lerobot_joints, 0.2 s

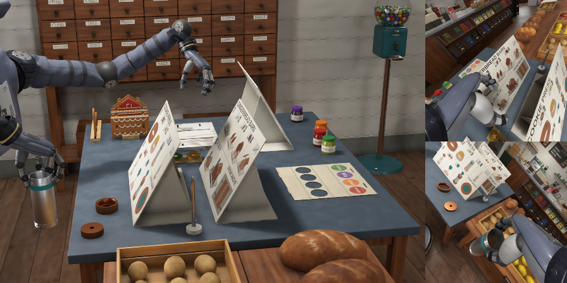R joints 3 64 32 133 92 -95 -1, 365 -332 1125, 1 0 -100, 80 60 1, 46, tips 15 16 124, 23 77 125, 6 76 125, -10 43 56, -22 41 51. L joints 66 48 -19 60 76 -99 -11, 604 426 1135, -19 -33 -93, -94 32 8, 70, tips 15 -4 124, 24 -89 125, 6 -89 125, -10 -40 67, -21 -39 60. Torso joints 743. Camera 958 -1598 1731, -13 92 -36, 99 14 -1
{"right_j1.pos": 2.6, "right_j2.pos": 64.0, "right_j3.pos": 32.0, "right_j4.pos": 132.7, "right_j5.pos": 92.1, "right_j6.pos": -95.0, "right_j7.pos": -0.8, "right_grip.pos": 47, "right_thumb_x.pos": 14.9, "right_thumb_y.pos": 16.1, "right_thumb_z.pos": 124.0, "right_index_x.pos": 23.4, "right_index_y.pos": 77.5, "right_index_z.pos": 125.3, "right_middle_x.pos": 6.1, "right_middle_y.pos": 75.9, "right_middle_z.pos": 125.4, "right_ring_x.pos": -9.9, "right_ring_y.pos": 42.7, "right_ring_z.pos": 56.2, "right_little_x.pos": -21.9, "right_little_y.pos": 41.5, "right_little_z.pos": 51.1, "left_j1.pos": 65.7, "left_j2.pos": 47.8, "left_j3.pos": -18.8, "left_j4.pos": 60.0, "left_j5.pos": 75.9, "left_j6.pos": -98.5, "left_j7.pos": -11.5, "left_grip.pos": 73, "left_thumb_x.pos": 15.1, "left_thumb_y.pos": -4.4, "left_thumb_z.pos": 124.1, "left_index_x.pos": 23.8, "left_index_y.pos": -89.1, "left_index_z.pos": 125.3, "left_middle_x.pos": 5.8, "left_middle_y.pos": -89.1, "left_middle_z.pos": 125.3, "left_ring_x.pos": -9.7, "left_ring_y.pos": -40.1, "left_ring_z.pos": 66.6, "left_little_x.pos": -21.3, "left_little_y.pos": -39.0, "left_little_z.pos": 60.1, "t1.pos": 743.1}

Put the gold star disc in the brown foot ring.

{"right_j1.pos": 11.9, "right_j2.pos": 67.9, "right_j3.pos": 14.7, "right_j4.pos": 131.4, "right_j5.pos": 98.3, "right_j6.pos": -87.9, "right_j7.pos": -10.6, "right_grip.pos": 32, "right_thumb_x.pos": 17.0, "right_thumb_y.pos": 45.2, "right_thumb_z.pos": 117.0, "right_index_x.pos": 21.5, "right_index_y.pos": 60.6, "right_index_z.pos": 122.2, "right_middle_x.pos": 5.8, "right_middle_y.pos": 62.0, "right_middle_z.pos": 121.2, "right_ring_x.pos": -10.0, "right_ring_y.pos": 42.9, "right_ring_z.pos": 56.1, "right_little_x.pos": -21.2, "right_little_y.pos": 40.7, "right_little_z.pos": 51.8, "left_j1.pos": 61.0, "left_j2.pos": 50.1, "left_j3.pos": -18.2, "left_j4.pos": 57.1, "left_j5.pos": 75.7, "left_j6.pos": -94.2, "left_j7.pos": -24.3, "left_grip.pos": 73, "left_thumb_x.pos": 15.2, "left_thumb_y.pos": -4.3, "left_thumb_z.pos": 124.1, "left_index_x.pos": 23.8, "left_index_y.pos": -89.1, "left_index_z.pos": 125.3, "left_middle_x.pos": 5.8, "left_middle_y.pos": -88.5, "left_middle_z.pos": 125.3, "left_ring_x.pos": -9.8, "left_ring_y.pos": -40.2, "left_ring_z.pos": 66.8, "left_little_x.pos": -20.6, "left_little_y.pos": -39.2, "left_little_z.pos": 59.9, "t1.pos": 742.8}
